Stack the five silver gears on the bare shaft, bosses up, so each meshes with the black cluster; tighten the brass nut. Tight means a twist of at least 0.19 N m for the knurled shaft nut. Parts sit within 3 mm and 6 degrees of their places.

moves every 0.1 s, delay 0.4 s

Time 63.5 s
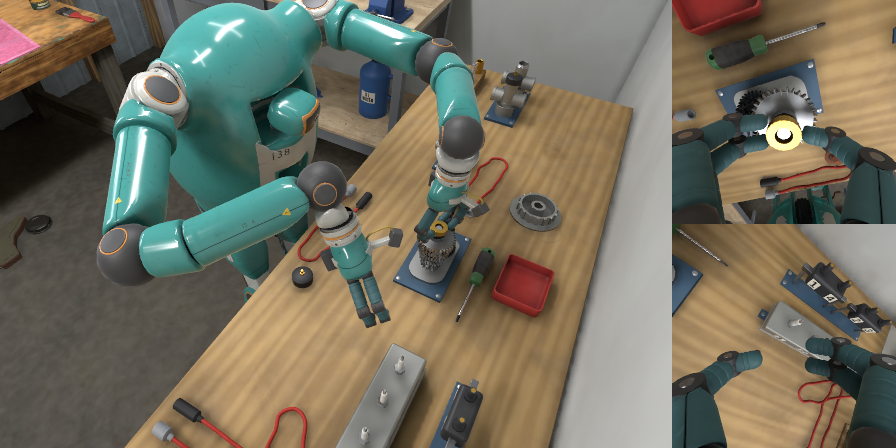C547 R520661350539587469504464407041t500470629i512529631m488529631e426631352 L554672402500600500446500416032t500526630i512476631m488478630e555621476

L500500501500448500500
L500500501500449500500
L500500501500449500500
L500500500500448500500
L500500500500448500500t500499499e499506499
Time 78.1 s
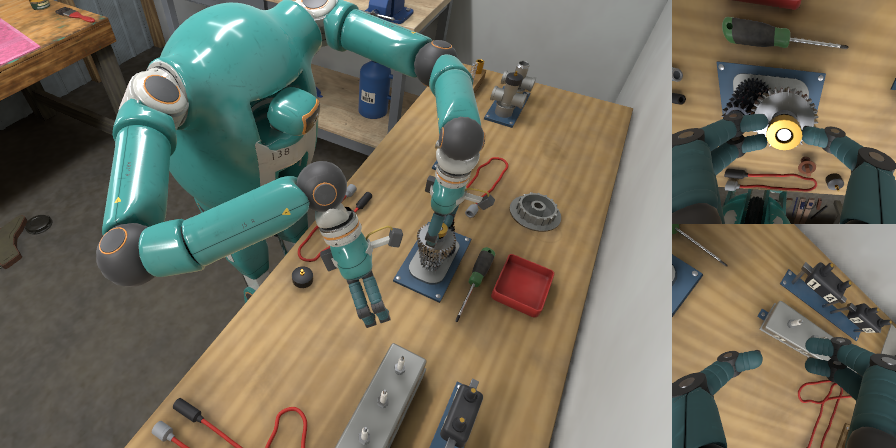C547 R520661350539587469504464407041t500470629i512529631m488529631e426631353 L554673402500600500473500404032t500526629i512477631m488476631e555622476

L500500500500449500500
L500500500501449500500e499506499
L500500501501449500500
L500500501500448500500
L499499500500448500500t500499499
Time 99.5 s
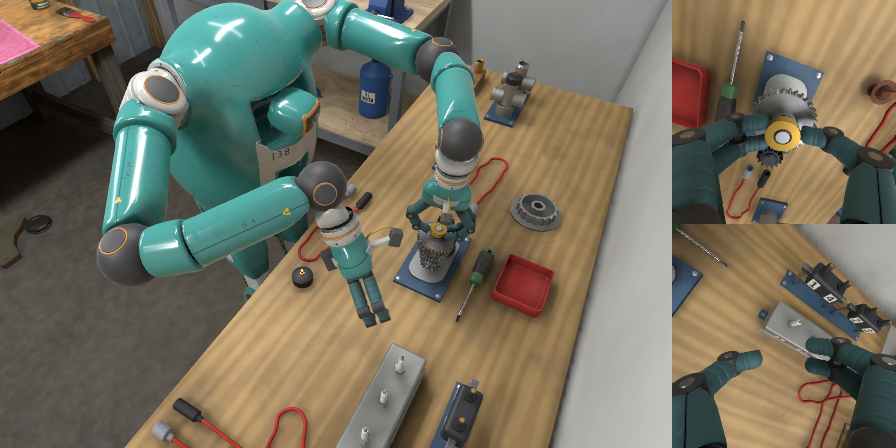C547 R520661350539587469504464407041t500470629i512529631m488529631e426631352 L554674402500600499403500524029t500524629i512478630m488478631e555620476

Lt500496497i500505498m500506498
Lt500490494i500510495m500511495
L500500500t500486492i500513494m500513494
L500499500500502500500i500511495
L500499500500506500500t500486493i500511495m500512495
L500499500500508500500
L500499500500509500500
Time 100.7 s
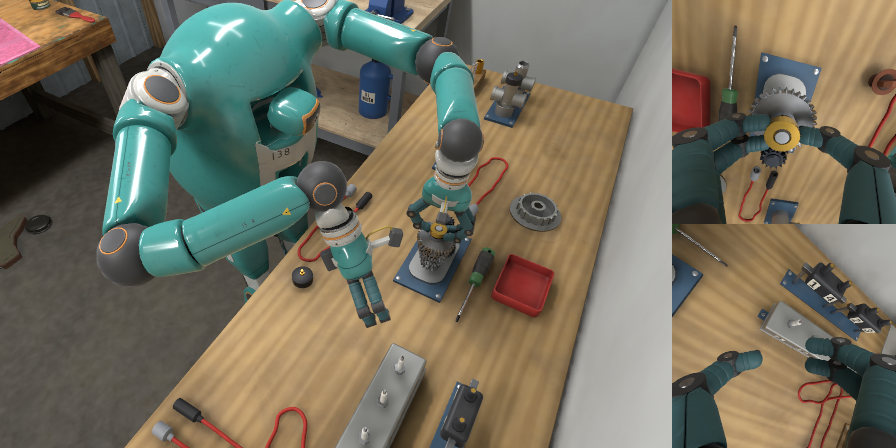C547 R520661350539587469504464407041t500470629i512529631m488529631e426631352 L554674402500600500407500536024t500521629i512479630m488480630e555620476

Lt500493497i500506498m500506498
Lt500501500i500501500m500501500
L500500500t500502500i500499500m500499500
Lt500502500i500497500m500497500
Lt500503500i500496500m500496500
Lt500506500i500493500m500492500
Lt500507500i500495500m500492499
Lt500504500m500495500
L500500500m500498500
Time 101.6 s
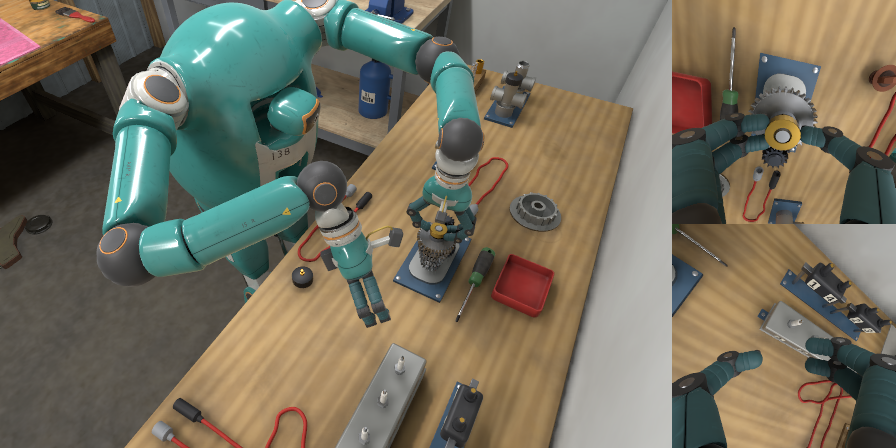C547 R520661350539587469504464407041t500470629i512529631m488529631e426631353 L554673402500600500407500537030t500524630i512477631m488478631e555620476

hold
hold
hold
hold
L500499500
L500494500
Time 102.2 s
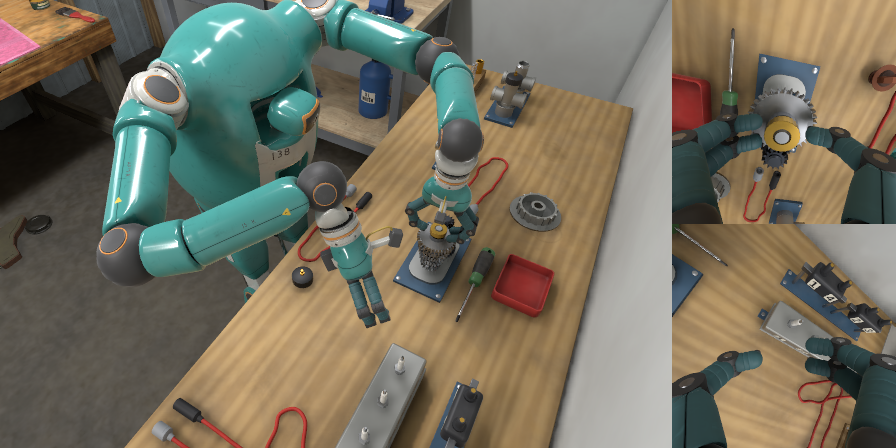C547 R520661350539587469504464407041t500470629i512529631m488529631e426631352 L554674402500600500407500537042t500530630i512471631m488470631e555620476

L500486500
L501476502499500499500
L502465505495500497500
L505464514491500496500
L510472527488500495500e526494543
L515482537487500494500e528501555
L517490541486500493500
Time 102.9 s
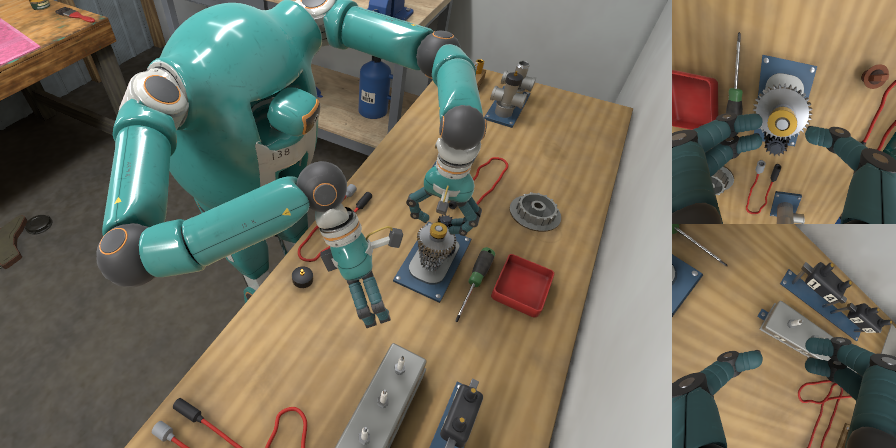C547 R520661349539587469504464407041t500470629i512529631m488529631e426631352 L554663402502600496407504537042t500530630i512471631m488470631e557615479

L516494541487500494500
L514497539488500495500
L512497533491500496500
L509497524495501497500
L506498513497501498500
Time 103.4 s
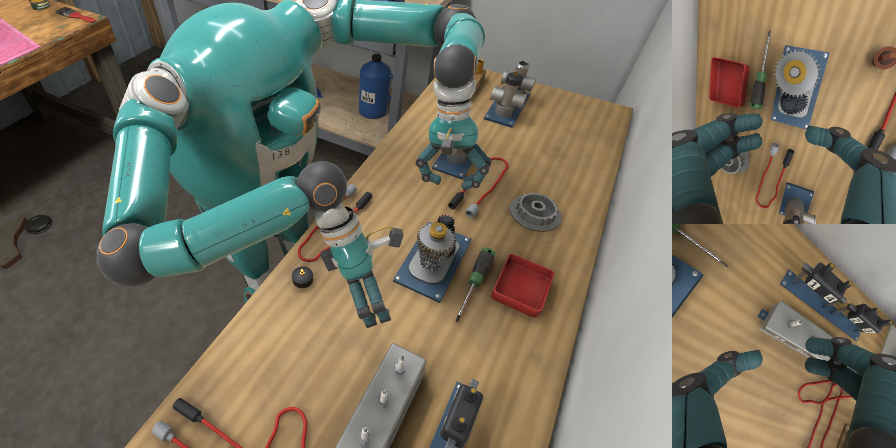C547 R520661350539587469504464407041t500470629i512529631m488529631e426631352 L562653421515595472409524533042t500530630i512471631m488470631e570614509

L502500505499500500500
hold
hold
hold
hold
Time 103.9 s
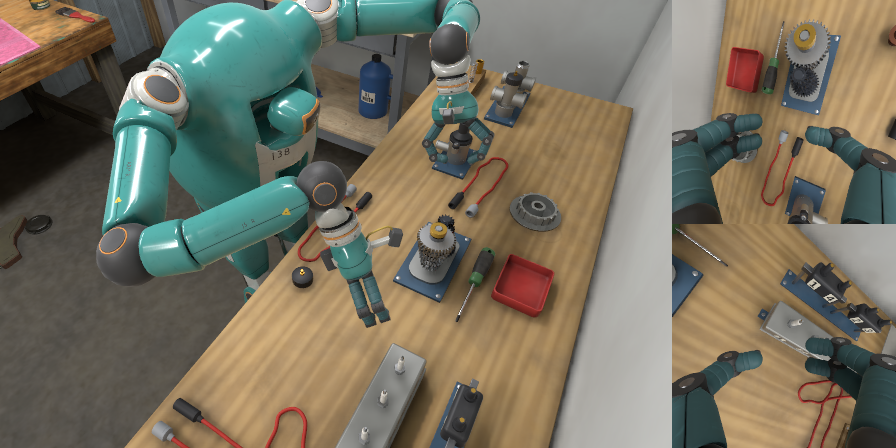C547 R519661350539587469504464407041t500470629i512529631m488529631e426631352 L566652432520590462411532531042t500530630i512471631m488470631e571615526

hold
hold
hold
hold
hold
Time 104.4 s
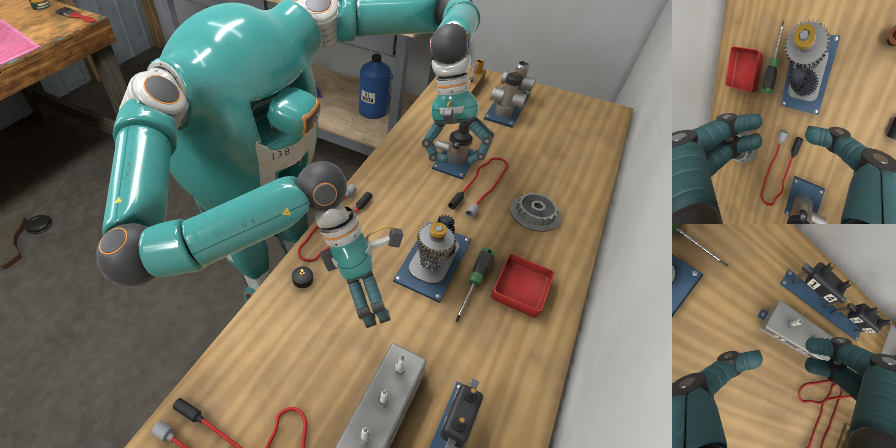C547 R520661350539587469504464407041t500470629i512529631m488529631e426631352 L566652432519591462410532531042t500530630i512471631m488470631e571615526

hold
hold
hold
hold
hold
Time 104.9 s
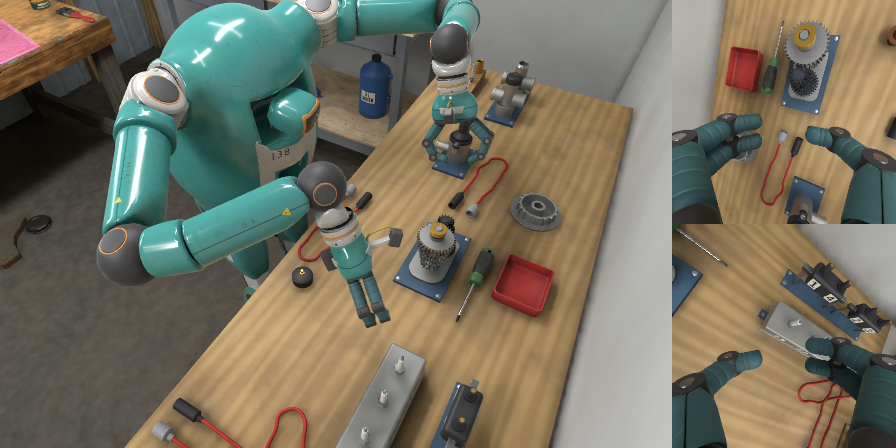C547 R520661350539587469504464407041t500470629i512529631m488529631e426631352 L566652432519591462410532531042t500530630i512471631m488470631e571615526

done
